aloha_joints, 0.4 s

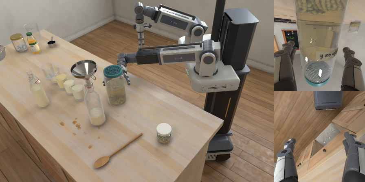R joints 0 113 5 0 -113 -90, 441 -170 1056, 0 0 -100, 0 100 0, 126, tips 0 -75 146, 12 74 147, -12 74 147. L joints -15 81 128 -86 -95 10, 614 270 1032, 16 99 -5, -99 16 0, 126, tips 0 75 146, 12 -74 147, -12 -74 147. Torso joints 623. Camera 480 1356 1899, 1 -75 -66, -100 4 -7
[-0.263, 1.410, 0.128, -1.507, -1.659, 0.166, 1.00, 0.000, 0.075, 0.146, 0.012, -0.074, 0.147, -0.012, -0.074, 0.147, 0.000, 1.976, 0.005, 0.000, -1.977, -1.571, 1.00, 0.000, -0.075, 0.146, 0.012, 0.074, 0.147, -0.012, 0.074, 0.147, 0.623]

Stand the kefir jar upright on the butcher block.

[-0.383, 1.443, 0.138, -1.492, -1.782, 0.142, 1.00, 0.000, 0.074, 0.146, 0.012, -0.074, 0.147, -0.012, -0.074, 0.147, 0.000, 1.977, 0.005, 0.000, -1.977, -1.571, 1.00, 0.000, -0.075, 0.146, 0.012, 0.074, 0.147, -0.012, 0.074, 0.147, 0.623]
